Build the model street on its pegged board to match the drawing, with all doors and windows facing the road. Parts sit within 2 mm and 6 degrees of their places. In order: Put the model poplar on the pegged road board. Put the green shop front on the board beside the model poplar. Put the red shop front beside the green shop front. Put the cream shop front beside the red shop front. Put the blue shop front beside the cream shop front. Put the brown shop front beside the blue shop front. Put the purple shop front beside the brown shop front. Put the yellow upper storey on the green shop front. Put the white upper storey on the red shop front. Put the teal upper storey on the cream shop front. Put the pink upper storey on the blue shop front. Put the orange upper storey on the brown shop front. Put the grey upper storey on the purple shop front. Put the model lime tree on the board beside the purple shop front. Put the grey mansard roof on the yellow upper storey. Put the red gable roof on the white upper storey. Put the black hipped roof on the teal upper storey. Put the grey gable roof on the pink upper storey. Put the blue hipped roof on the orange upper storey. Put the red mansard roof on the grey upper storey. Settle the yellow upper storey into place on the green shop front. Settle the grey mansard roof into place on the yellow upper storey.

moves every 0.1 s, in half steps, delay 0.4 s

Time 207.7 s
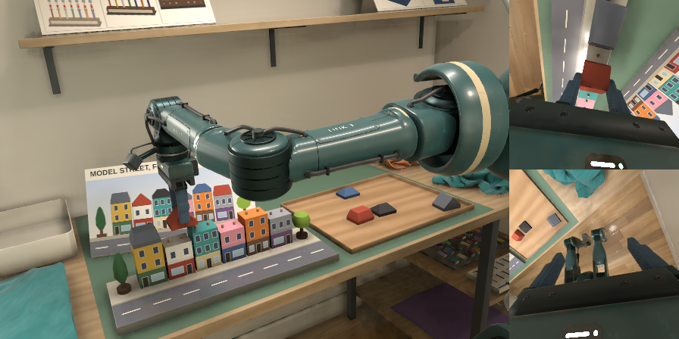C519 R681551507488599498599512504110e748515470 L456590449500600500458500591043e499545388

L483508493500502500500
L492522497
L499536498
L500538500
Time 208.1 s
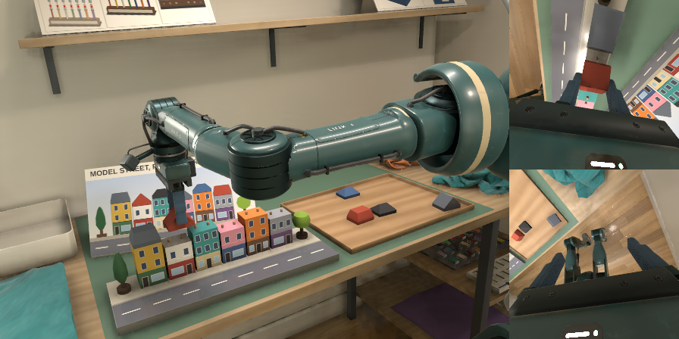C519 R681551507488599498599512504110e748516470 L454591448500600500458500591043e499545389

L501526502
L501514502
hold
hold
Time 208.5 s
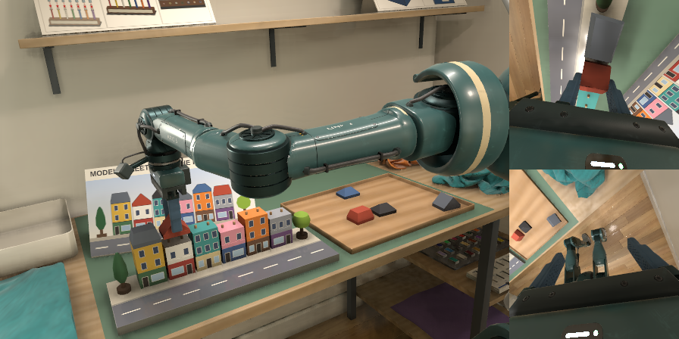C519 R681551507488599498599512504110e748516470 L451595447500600500459500591043e498544389

hold
L500502500500500500512
hold
hold
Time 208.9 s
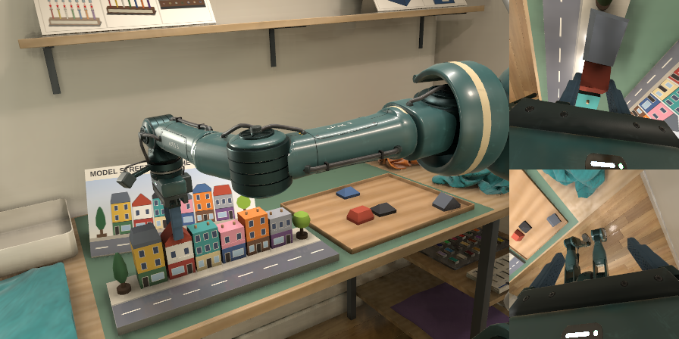C519 R681551507488599498599512504110e748515470 L452598448500600500459500591043e498544389

hold
L500486500
L500460500
L519446510
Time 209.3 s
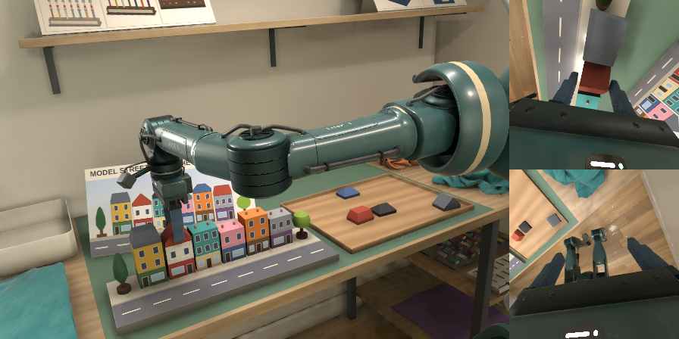C519 R681551507488599498599512504110e748516470 L452599448500600500459500591055e499544389

L550452528
L578472541e500506500
L593490546e500506500
L599502550e498504507
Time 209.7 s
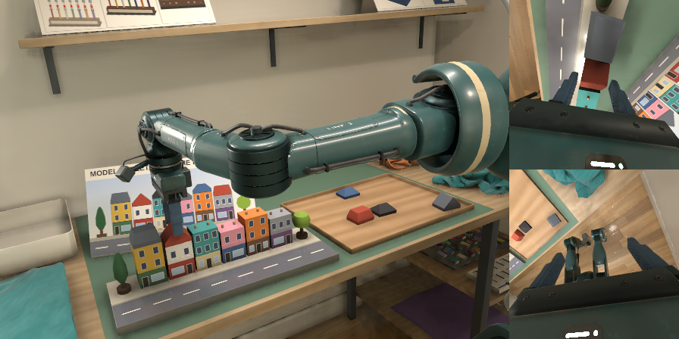C519 R681551507488599498599512504110e748516470 L452594448500600500459500591055e499544389

L603508551499502498500
L601508553
L604508553500502497500
L604506553
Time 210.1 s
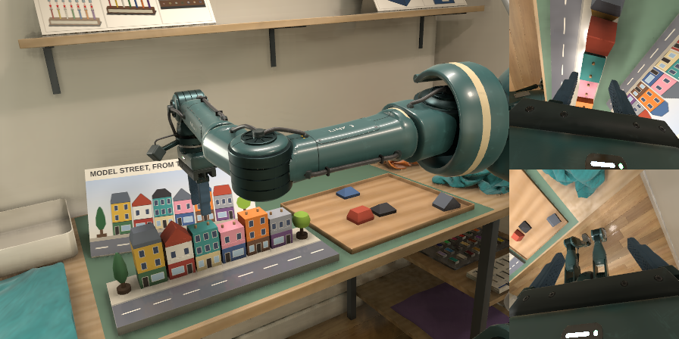C519 R681551507488599498599512504110e748516470 L468588456499600500459500591055e499545388

L601506553
L601506553502502499500
L600506551
L603506551
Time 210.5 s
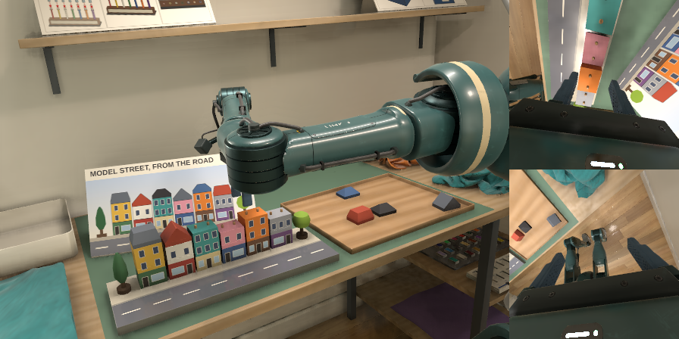C519 R681551507488599498599512504110e748515470 L489590467499600499460500592055e497544392

L603508551
L601506553500502500500
L601506553e503482595
L601506553502502499500e510478600
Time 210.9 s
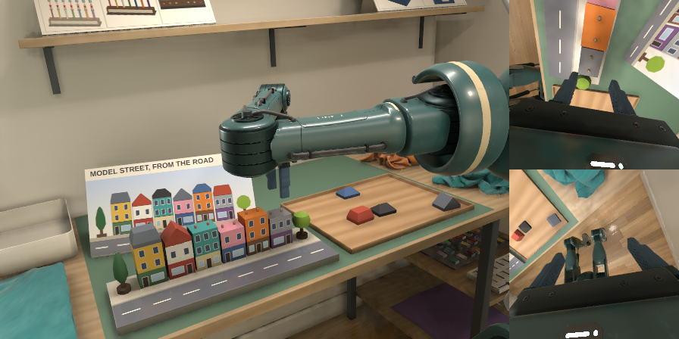C519 R681551507488599498599512504110e748515470 L510591477500600500461500592055e495541402

L603506551502502499500e517478602
L601506550
L601506553
L601508553500502500500
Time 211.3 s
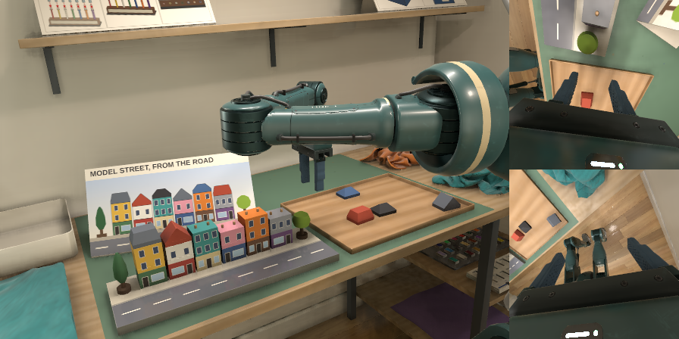C519 R681551507488599498599512504110e748515470 L531593488499600499462500592055e494538420

L600510551
L599520550502502499500e557496596
L590540546
L575562538
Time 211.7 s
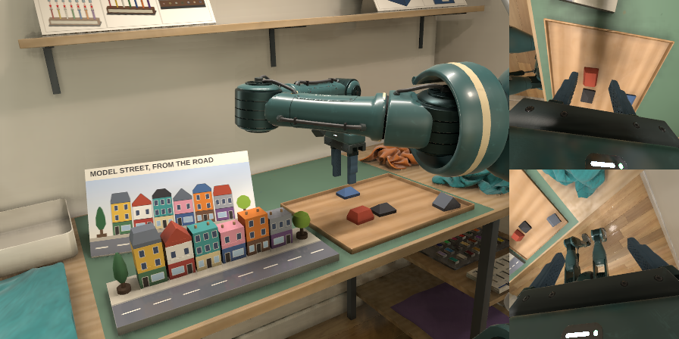C519 R681551507488599498599512504110e748516470 L550594497499600500462500593055e499534442

L553580528
L534582518
L519568510
L510546505
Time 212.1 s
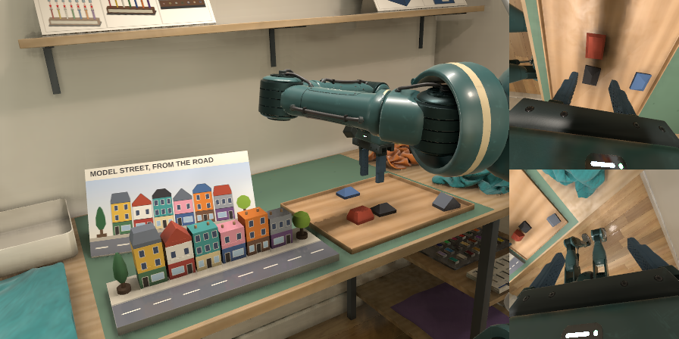C519 R681551507488599498599512504110e748516470 L572600508499600500463500593055e511534463

L501522502500502500500
hold
hold
hold
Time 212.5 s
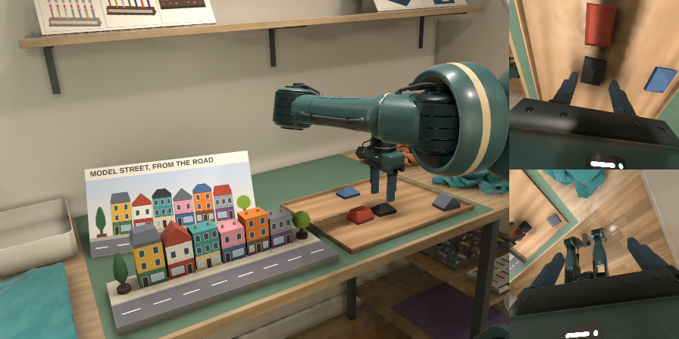C519 R681551507488599498599512504110e748516470 L579615511500600500463500593055e518542471

hold
L503510497
L505520496e501504502
L502530496e501506502
L500532500502498499500
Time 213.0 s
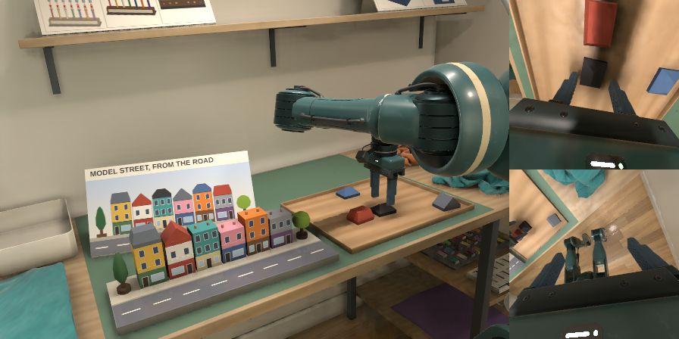C519 R681551507488599498599512504110e748516470 L579616512500600500464500593055e518543471

L500530500
L500520500
L500512500
hold
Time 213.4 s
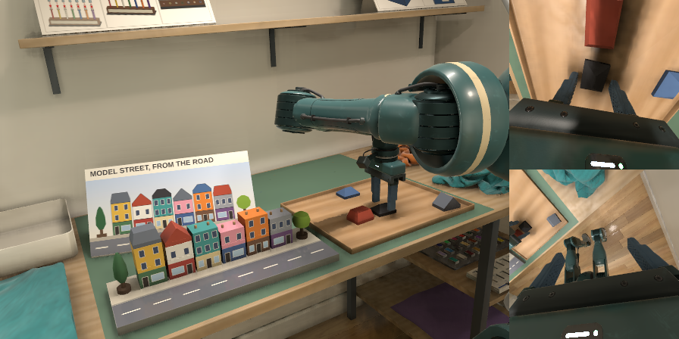C519 R681551507488599498599512504110e748516470 L580621511500600500464500593055e519544472

hold
L500500500500500500460
L500500500500500500460
L500500500500500500460
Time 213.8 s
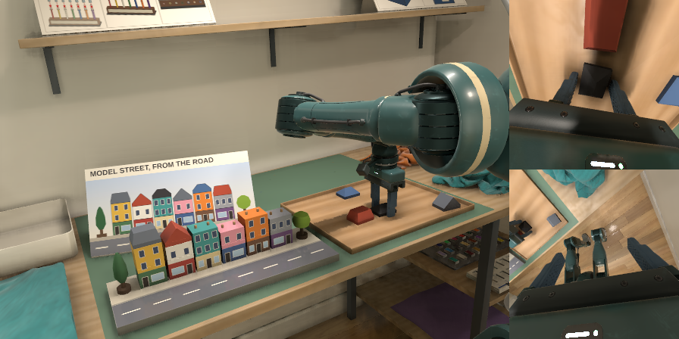C519 R681551507488599498599512504110e748516470 L580625511500600500463500593055e519547472

L500500500500500500460
L500500500500500500490
L500500500500500500490
L500500500500500500490
hold
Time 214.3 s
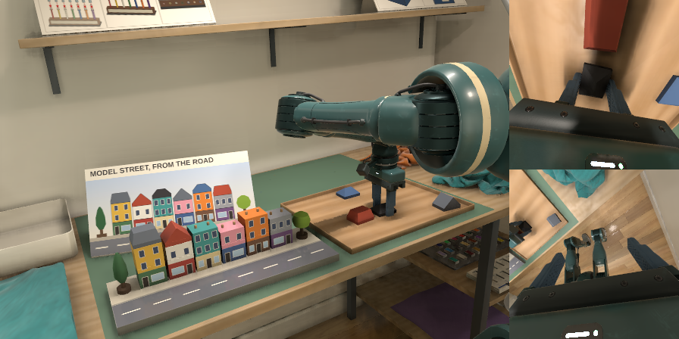C519 R681551507488599498599512504110e748516470 L580625511500600500463500593044e519547472

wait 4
L500474500
L493448495
L468432485
L443436470
L421444460
L410458454498498501500e437478415
